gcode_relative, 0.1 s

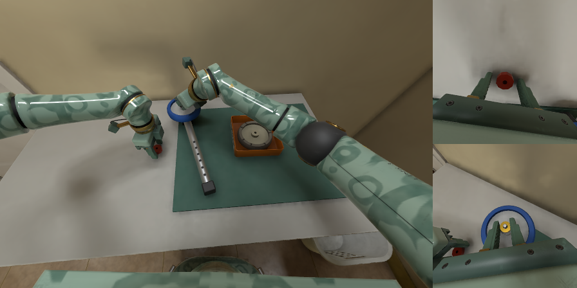R 667 136 108, 46 56 -69, 78 -62 1, 21. L 515 224 16, -1 0 -100, 100 -4 -1, 54. Base. Camera 198 2 509, 57 1 -82, 2 -100 0

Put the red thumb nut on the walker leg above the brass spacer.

T1 G91 G1 X0.0 Y0.0 Z0.0 A0.0 B0.0 C0.0 S10.3
T2 G91 G1 X-0.4 Y0.1 Z0.1 A0.0 B0.1 C0.2 S21.1
